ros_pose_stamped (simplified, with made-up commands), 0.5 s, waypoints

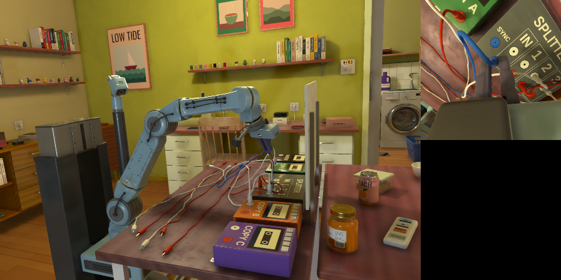R 637 70 156, 26 37 -89, 85 -52 4, 11. Base. Camera 853 -972 392, -37 91 -19, 93 36 -7
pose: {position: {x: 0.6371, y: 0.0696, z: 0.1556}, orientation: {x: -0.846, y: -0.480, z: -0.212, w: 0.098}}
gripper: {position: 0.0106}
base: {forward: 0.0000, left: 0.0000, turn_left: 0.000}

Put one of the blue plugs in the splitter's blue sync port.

pose: {position: {x: 0.6472, y: 0.0822, z: 0.0936}, orientation: {x: -0.847, y: -0.441, z: -0.262, w: 0.141}}
gripper: {position: 0.0001}
base: {forward: 0.0000, left: 0.0003, turn_left: 0.000}
